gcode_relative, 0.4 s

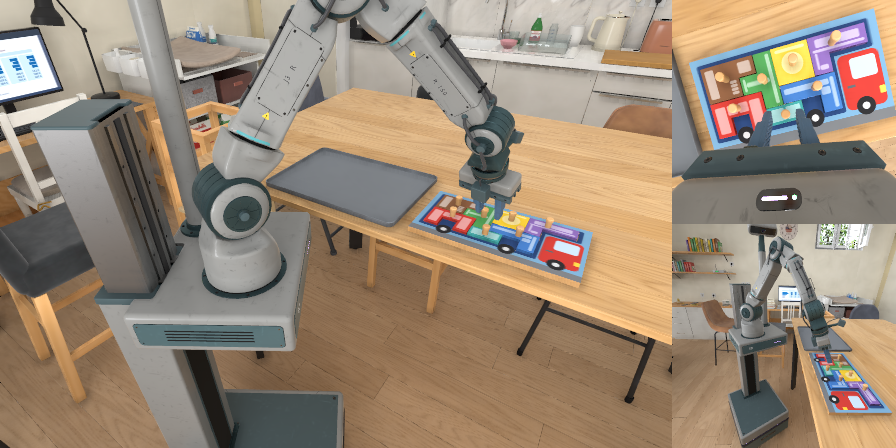R 574 158 86, 26 30 -92, 74 -67 -1, 33. Base. Camera 272 -596 555, -4 83 -56, 100 3 -2

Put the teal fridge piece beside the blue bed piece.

G91 G1 X-35.4 Y-13.7 Z84.5 A-0.4 B-0.1 C-11.5 S60.3
